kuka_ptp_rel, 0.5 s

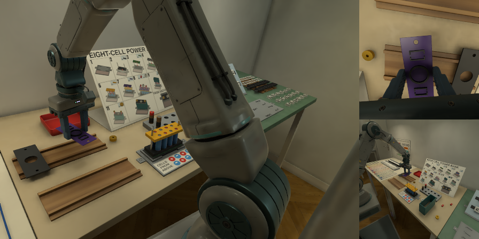R joints -19 33 -6 100 4 47 -10, 564 129 885, 0 0 -100, -36 93 0, 48. Torso joints 471. Camera -66 250 1282, 68 -55 -48, -58 -81 12

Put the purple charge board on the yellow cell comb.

PTP_REL {A1 9.95, A2 -7.63, A3 4.12, A4 6.97, A5 -3.23, A6 0.34, A7 -24.63}
GRIP(38.0)
